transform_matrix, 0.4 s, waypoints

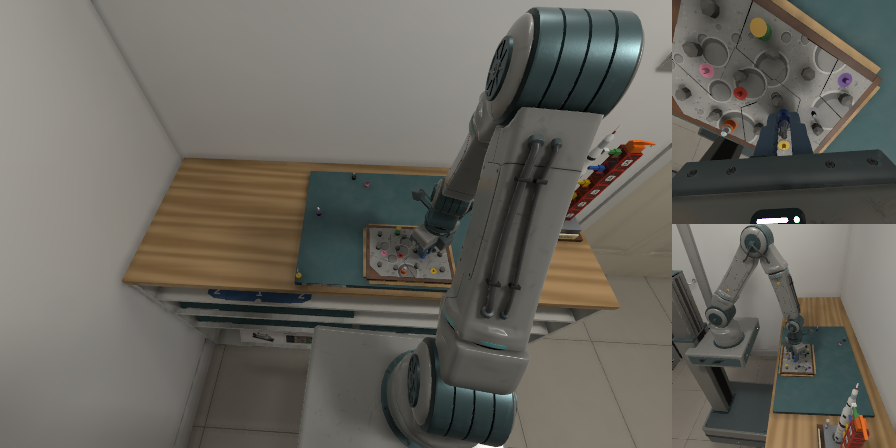R 417 -41 61, 0 1 -100, 61 -79 -1, 14. Base. Camera -4 157 756, 57 6 -82, 10 -99 0
matrix: 0.792 0.610 -0.003 0.417 0.610 -0.792 0.007 -0.041 0.002 -0.007 -1.000 0.061; gripper: 0.014
base: 0.000 0.000 0.000

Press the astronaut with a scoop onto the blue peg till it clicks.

matrix: 0.792 0.610 -0.003 0.417 0.610 -0.792 0.007 -0.040 0.001 -0.007 -1.000 0.054; gripper: 0.000
